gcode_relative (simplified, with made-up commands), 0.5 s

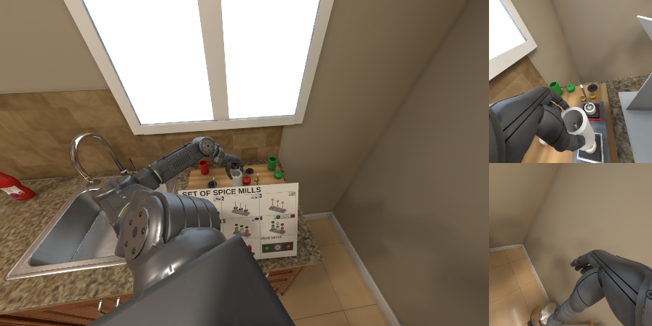R 429 -199 1472, 0 0 -100, 100 0 0, 81, tips 13 -10 103, 18 89 104, 3 90 105, -11 90 102, -24 88 86. L 334 524 1096, 4 -32 -95, -99 -13 0, 28, tips 11 -12 104, 12 -67 105, 6 -37 53, -8 -35 47, -18 -35 43. Base. Head 58 42. Camera 96 73 1618, 39 63 -67, 85 -53 0

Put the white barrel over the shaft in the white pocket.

T2 G91 G1 X0.7 Y-0.6 Z-37.5 A-0.2 B0.2 C-0.1 S13.2
